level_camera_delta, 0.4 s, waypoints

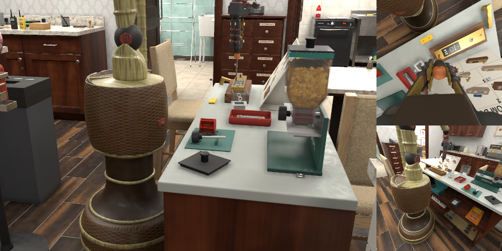R 222 216 1733, 0 100 0, 57 0 82, 31. Base. Camera 1241, 0 33 94, 100 0 0

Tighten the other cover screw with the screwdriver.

R501507496500484500469 B500500500
